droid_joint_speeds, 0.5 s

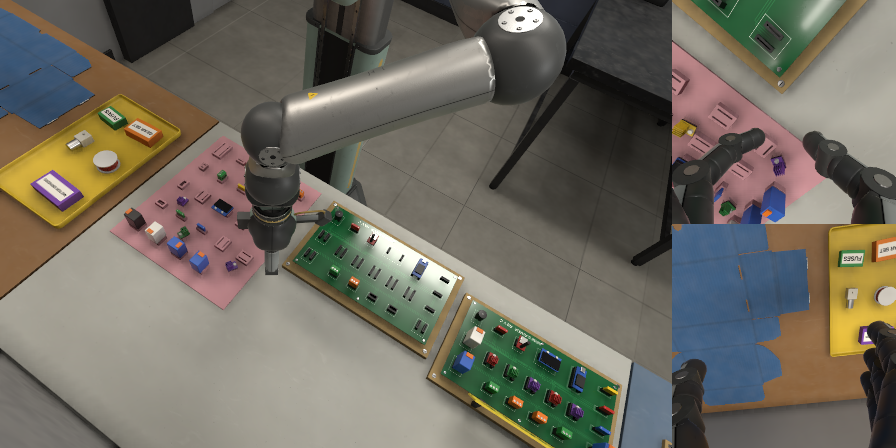R joints -33 137 23 90 -69 37 30, 536 -448 332, 0 0 -100, 0 100 0, 126, tips 0 -75 145, 23 74 147, 0 74 147, -23 74 147. L joints 93 44 -113 96 -68 2 1, 528 261 75, -3 -3 -100, 77 63 -4, 30, tips 0 25 145, 23 -102 129, 0 -23 146, -23 -102 129. Torso joints 776. Base. Camera 795 484 728, -51 -21 -84, -56 82 13

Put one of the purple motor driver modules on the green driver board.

[0.00, -0.01, 0.00, 0.01, 0.00, -0.01, 0.01, 0.00, 0.000, 0.000, 0.000, 0.000, 0.000, 0.000, 0.000, 0.000, 0.000, 0.000, 0.000, 0.000, -0.16, -0.38, 0.11, -0.47, -0.01, 0.09, 0.38, 0.76, 0.000, 0.000, 0.000, 0.000, 0.000, 0.000, 0.000, 0.000, 0.000, 0.000, 0.000, 0.000, 0.003, 0.000, 0.000, 0.000]
